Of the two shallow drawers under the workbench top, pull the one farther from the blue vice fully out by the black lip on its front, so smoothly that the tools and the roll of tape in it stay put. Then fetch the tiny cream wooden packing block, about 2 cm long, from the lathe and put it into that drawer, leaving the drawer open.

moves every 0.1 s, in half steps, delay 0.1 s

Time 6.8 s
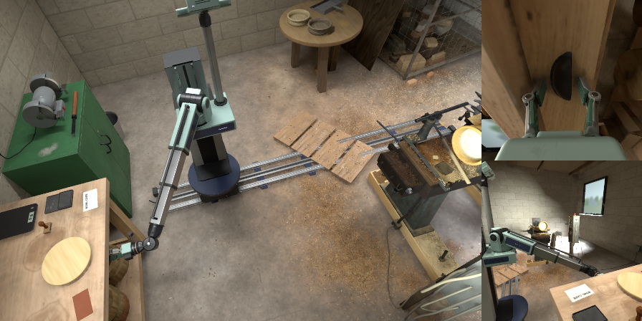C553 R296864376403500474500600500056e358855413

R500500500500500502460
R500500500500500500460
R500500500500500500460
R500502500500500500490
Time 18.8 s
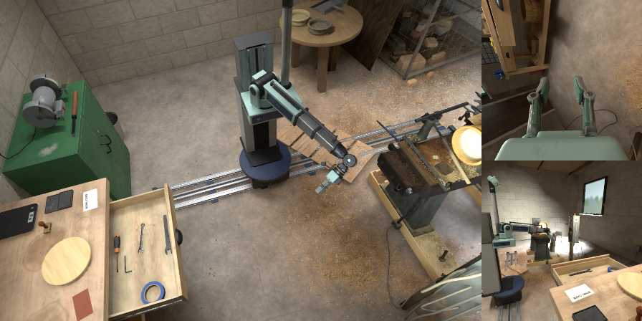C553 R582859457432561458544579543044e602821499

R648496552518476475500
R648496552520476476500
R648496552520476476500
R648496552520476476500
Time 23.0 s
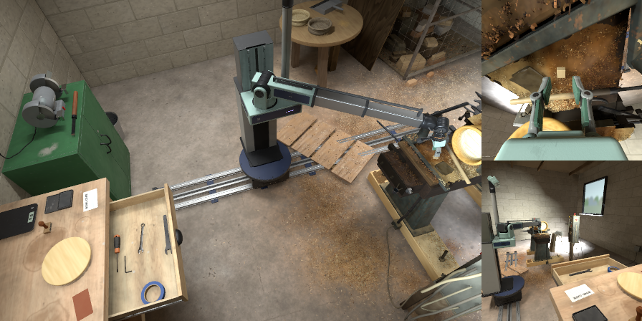C553 R758866517527596497512500599038e720810528

R515542497
R511532498
R506524499
hold
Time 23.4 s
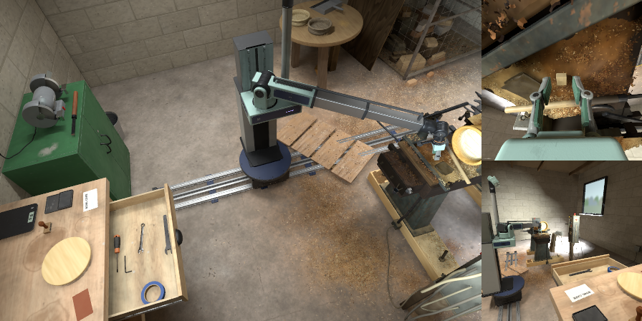C553 R761874517527596497513500599038e722817528

hold
R500502500
R500502500500500500461
hold
hold
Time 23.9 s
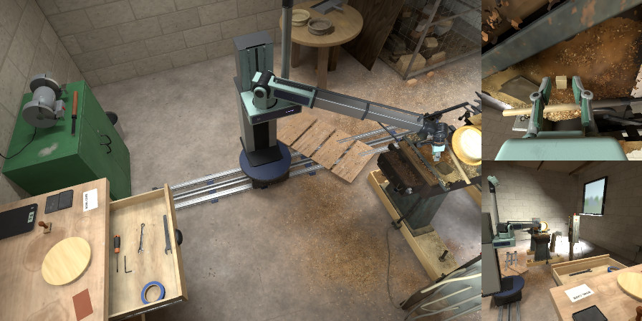C553 R762876517527596497513500599038e723819528

hold
hold
hold
hold
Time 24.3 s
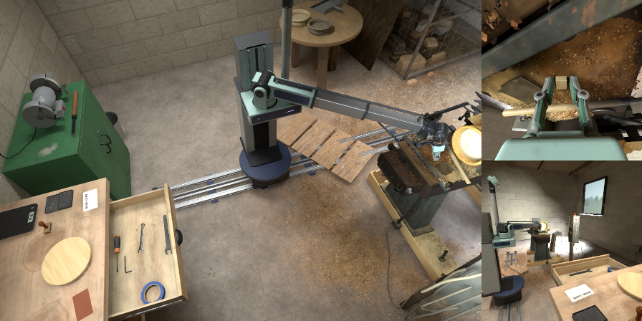C553 R762876517527596497513500599029e723819528

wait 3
R498490500
R496480501
R489460502
R479440501
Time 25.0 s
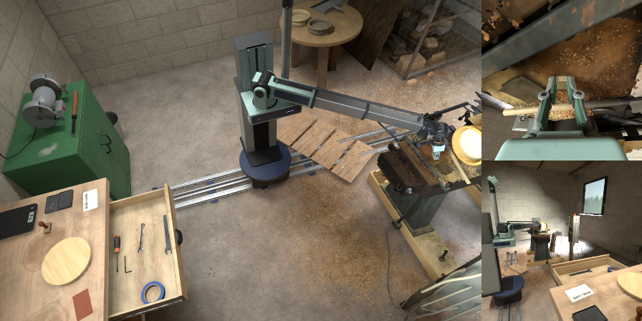C553 R761875517527596497513500599018e723818528

R460420497
R437410490
R408416479
R386432470
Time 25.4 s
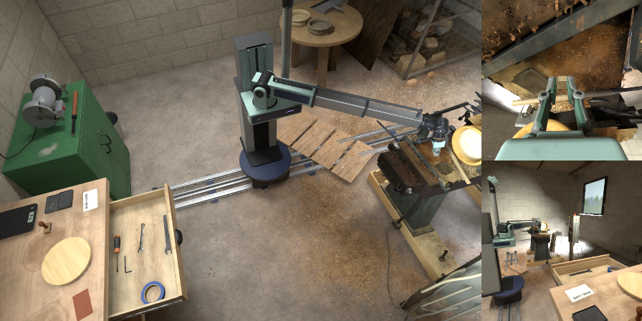C553 R758866517527596496513500599018e718808528

R369450462
R360462458
R356472459
R353478460
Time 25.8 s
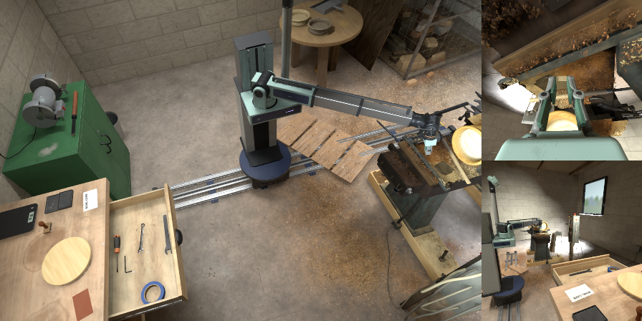C553 R740855512528596497513500599018e699799524

R352480464500504500500
R352480466500506500500
R351482470500512500500
R349482470500514502500
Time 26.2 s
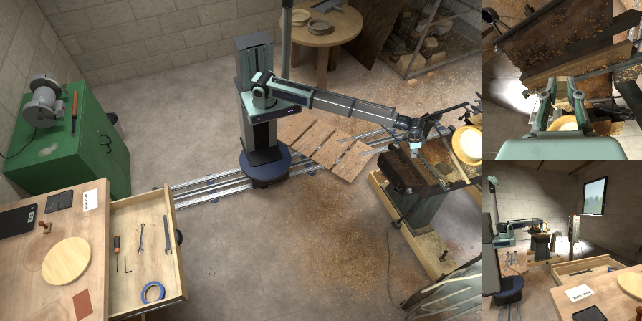C553 R714851506528596496515500599018e677796520

R348486474500518502500
R348486474500518502500
R348488476500518502500
R349488478500518500500
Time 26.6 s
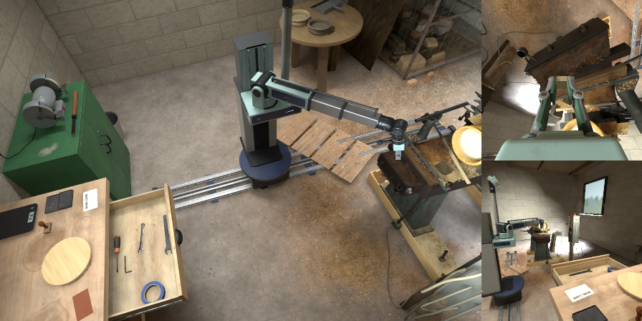C553 R691849501527596494523500597018e654794518

R347488478500518500500
R349486478500518500500
R349486478500518502500
R350486476500518502500
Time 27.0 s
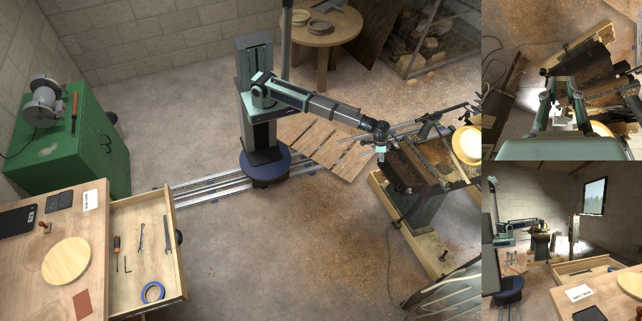C553 R667847498527596491532500595018e632792518

R347488478500518502500
R347488478500518500500
R347488478500518500500
R349488478500520500500
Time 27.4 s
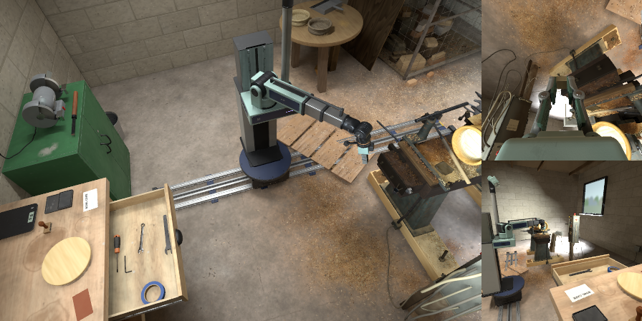C553 R646845494525596489540500592018e610791517

R349488478500520502500
R349488478500518502500
R347488478500518502500
R348488476500518502500
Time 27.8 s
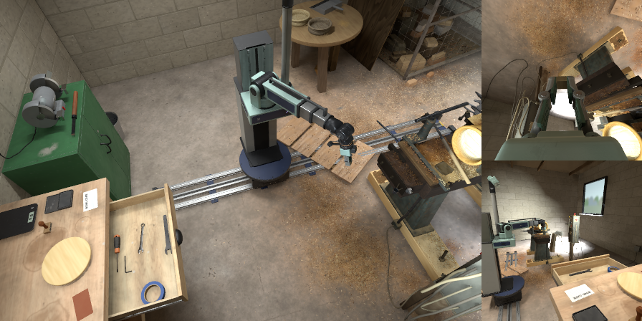C553 R622843491525596487550499587018e589789517

R348486476500518502500
R347486478500518502500
R349488478500518500500
R349488478500520500500
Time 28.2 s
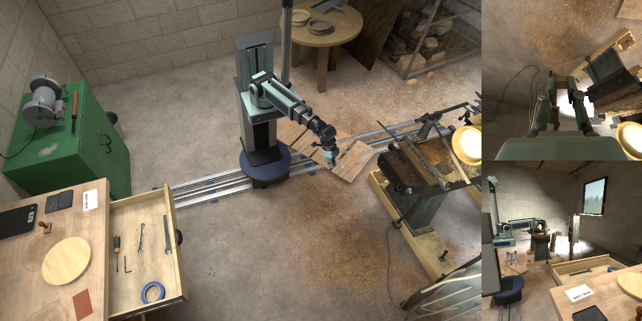C553 R595840487523596484558500581018e569787517

R349488478500520500500
R347488478500518502500
R347488478500518502500
R347488478500518502500
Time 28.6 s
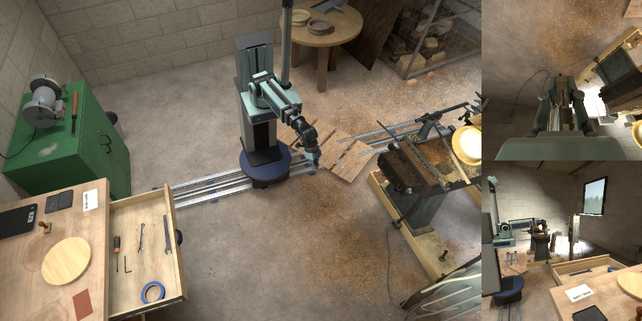C553 R571838483522596482566499575018e550786517

R349488478500518502500
R349488478500518502500
R350488476500518502500
R348488476500520502500
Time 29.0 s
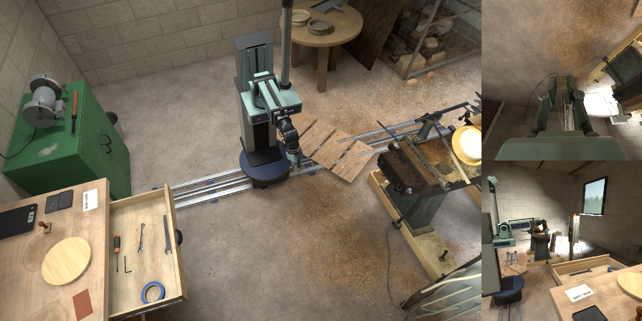C553 R551837480520596480572499569018e531784516

R348486476500520502500
R347486478500520502500
R347486478500518502500
R347488478500518502500
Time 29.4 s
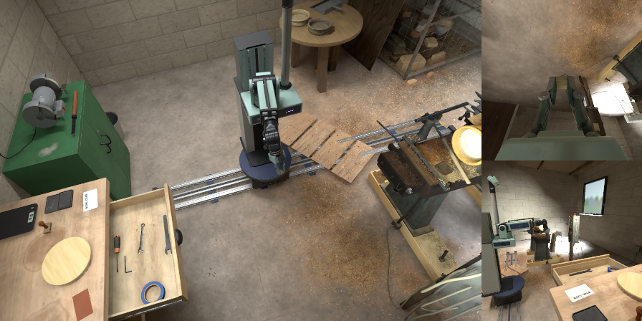C553 R527835477517596478579499561018e513783514

R348488476500518502500
R348488476500518502500
R348488476500518500500
R347488478500518500500
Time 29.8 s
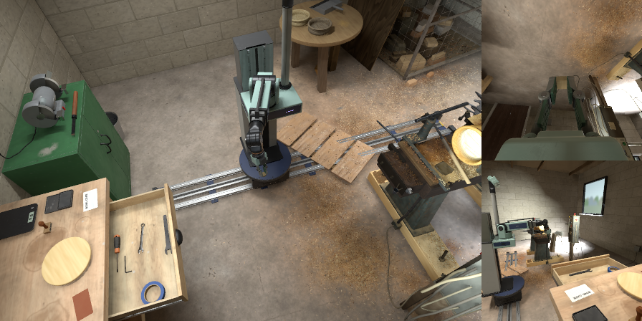C553 R500832473515596476585500552018e495781511

R347488478500518500500
R347486478502518502500
R348486476502520502500
R348486476502520502500
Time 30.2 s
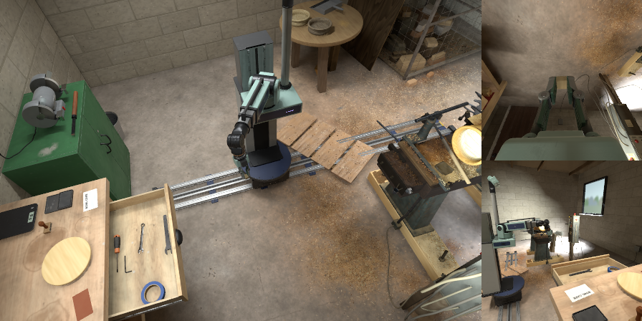C553 R476831469513596475590499544018e477779507

R348488476500520502500
R347488478500518502500
R347488478500518502500
R347488478500518502500
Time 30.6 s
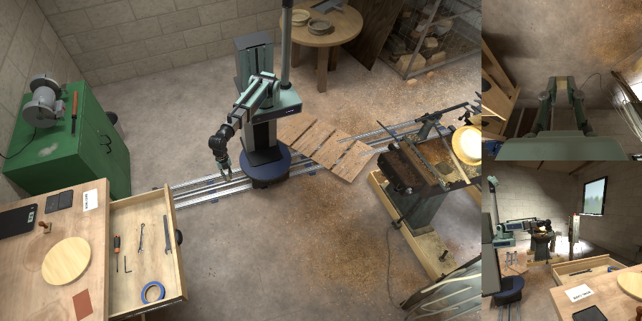C553 R455829466510596474594499535018e458777503

R347486478500518500500
R349486478500518500500
R349486478500518500500
R349488478500518502500
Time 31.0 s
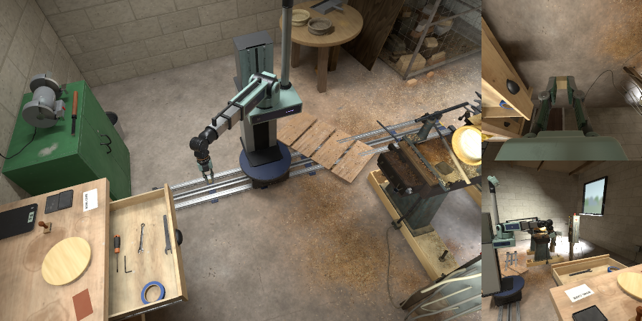C553 R428826462507596473597499525018e438775498

R351488478500518502500
R359488480500518502500
R377490482500516500500
R399492485500512500500
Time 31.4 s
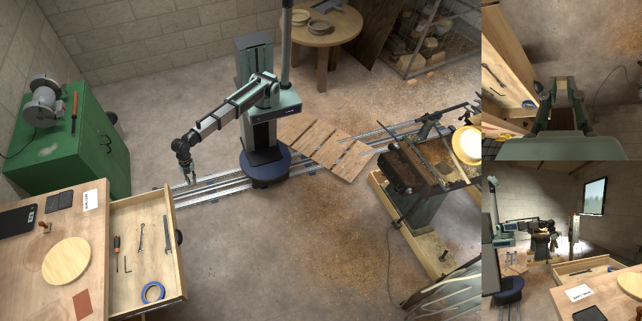C553 R408825459505596473599500517018e418773494

R427494489500510500500
R450496493
R472498496
hold
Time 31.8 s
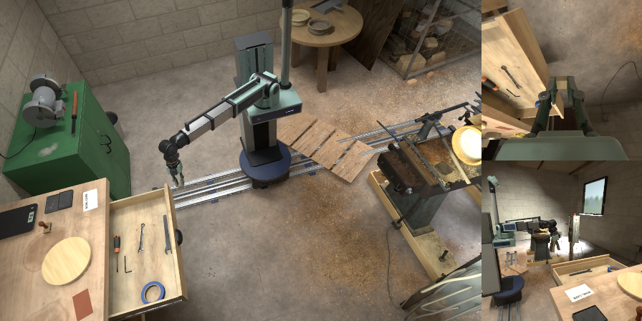C553 R391823457503596472600499509018e406772491

hold
hold
hold
R493502496500502500500
R485506494500504500500
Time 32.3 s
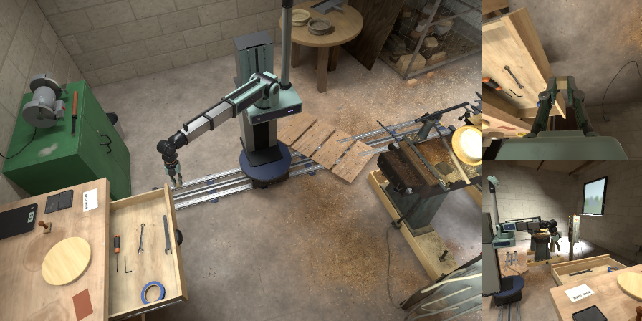C553 R389823457503596472600500509018e404772491

R468514487500508500500
R451522481500514500500
R429530471500520500500
R410540463500524500500
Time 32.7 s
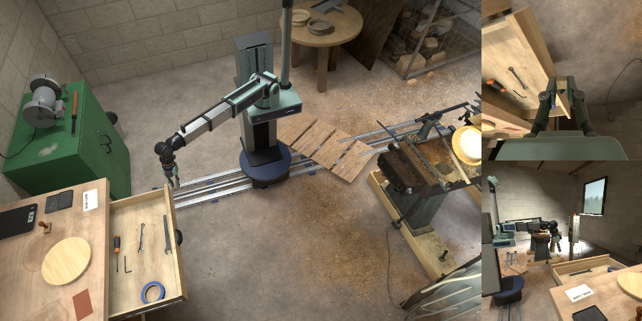C553 R384825455502596472600500504018e401773489

R393546457500528500500
R382550453500532502500
R376552451500534502500
R374554449500534502500
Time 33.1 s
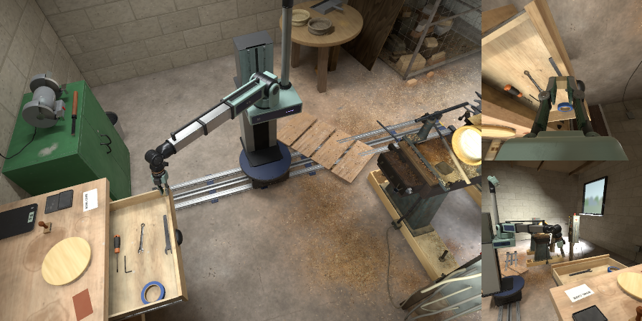C553 R370831449498596472600499491018e389779483

R374554449500534500500
R374556449500534500500
R374556451500534500500
R374554451500534502500
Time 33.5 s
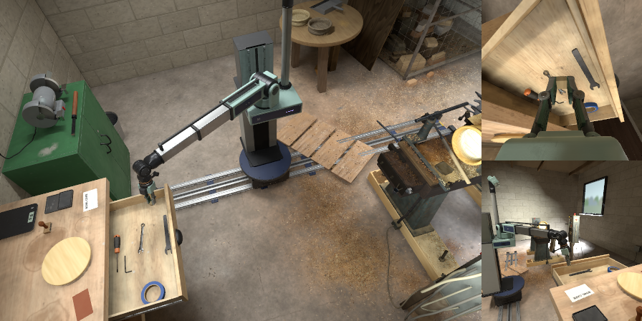C553 R348841440492596473596499470018e372786474

R374554451500534502500
R376554449500534502500
R380556450500534500500
R387562454500532500500
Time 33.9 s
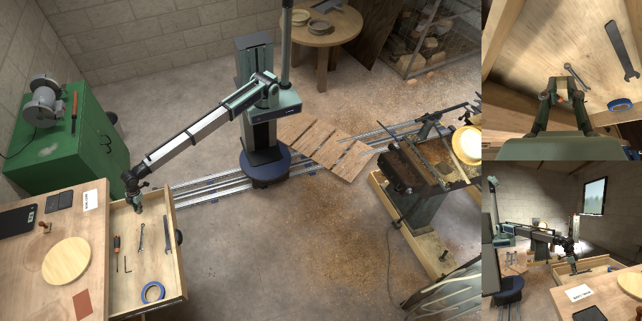C553 R328850432487596475589500453018e356794465

R407568458500524500500
R430572466
R459572474
R476566480
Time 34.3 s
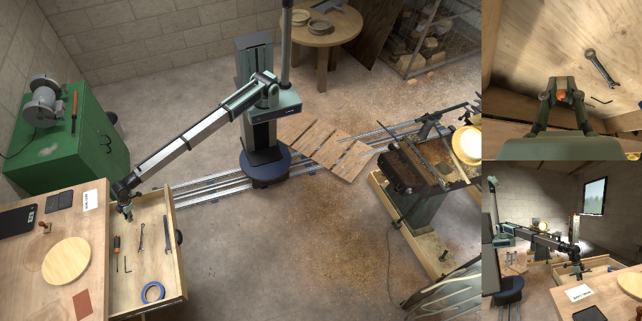C553 R314860426485596477582500443018e342803456

R487552485
R494540490
R495530493
R497522495
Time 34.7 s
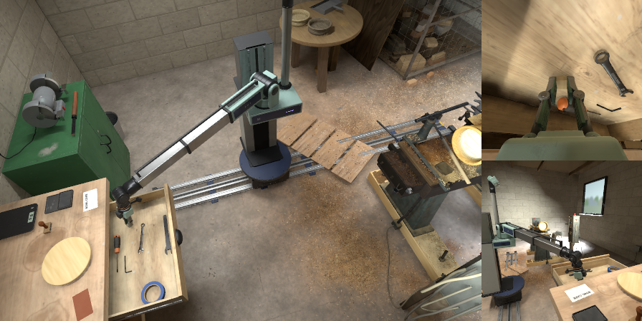C553 R312869424484596477582500442018e339811453

hold
hold
hold
hold
R500502500500500500516
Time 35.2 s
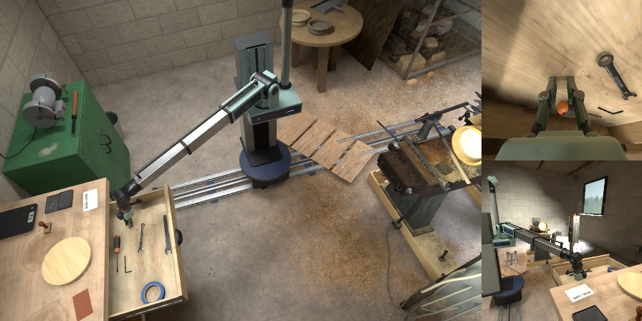C553 R311871423484596477582500443018e339814453

hold
hold
R500500500
R500494500
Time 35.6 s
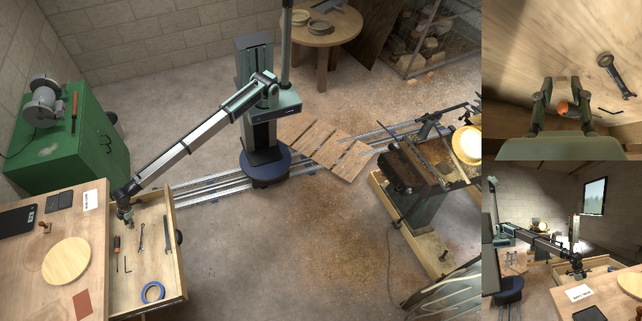C553 R311871423484596477582500443034e339814453

R502486502
R505470507
R508452512
R514428520500500500506
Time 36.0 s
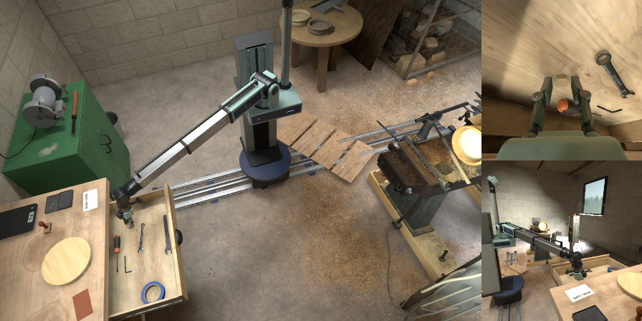C553 R312869424484596477582500443034e339813453

R520404527
R526386537500500500517
R531374544
R533380546500500500524
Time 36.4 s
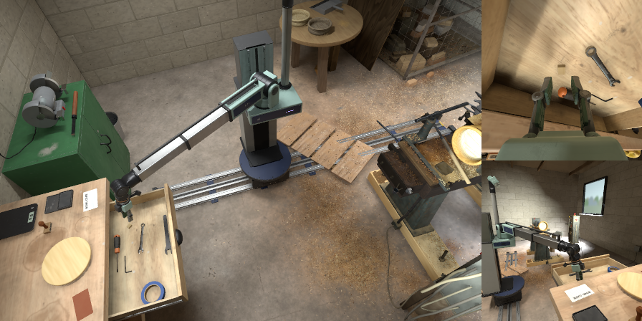C553 R315854428484596477582500442034e342801457

R529392544
R525416534500500500520
R517438524
R511462515
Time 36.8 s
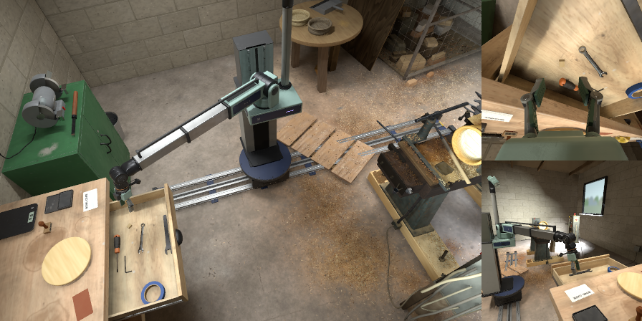C553 R319837434484596477582500442060e347785464

hold
hold
hold
hold
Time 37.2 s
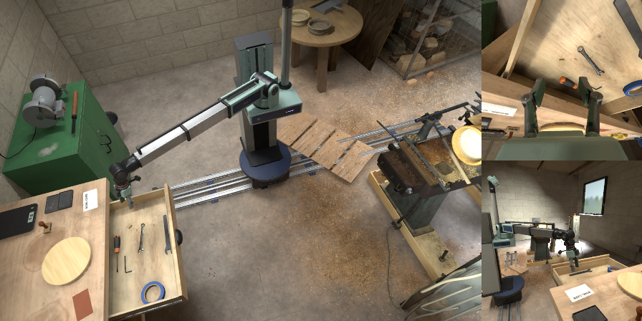C553 R320834436484596477582500442060e348781465

hold
hold
hold
hold
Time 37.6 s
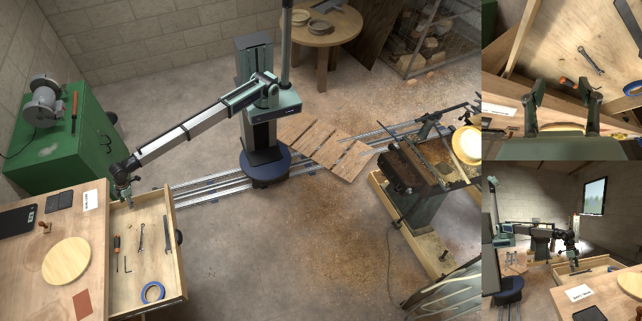C553 R320834436484596477582500442060e348781465

hold
hold
hold
hold
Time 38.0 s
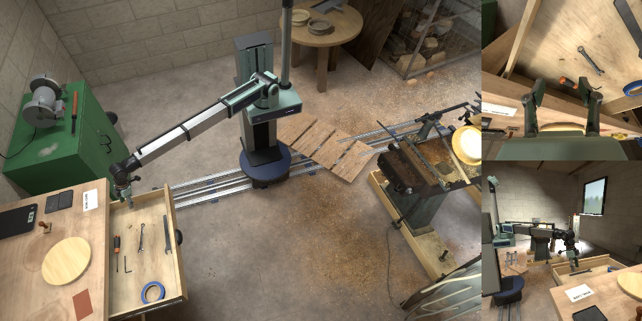C553 R320834436484596477582500442060e348781465

done
